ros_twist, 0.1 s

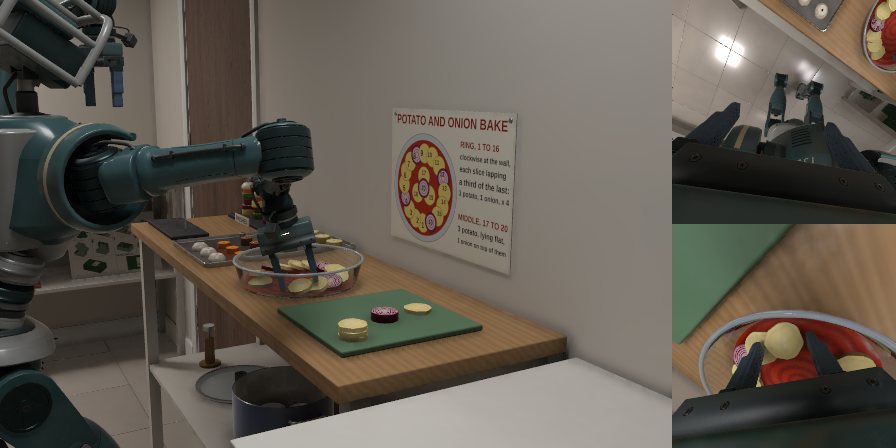R 437 -274 31, 21 -13 -97, -73 64 -24, 57. L 252 142 389, 0 0 -100, 0 -100 0, 110. Base. Camera -504 -1318 420, 70 69 -19, 70 -71 0

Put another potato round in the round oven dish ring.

right_twist: {linear: {x: -0.006, y: 0.007, z: 0.097}, angular: {x: 0.00, y: 0.00, z: 0.00}}
right_gripper: {position: 0.057}
left_twist: {linear: {x: 0.000, y: 0.000, z: 0.000}, angular: {x: 0.00, y: 0.00, z: 0.00}}
left_gripper: {position: 0.110}
cmd_vel: {linear: {x: 0.000, y: 0.000}, angular: {z: 0.00}}
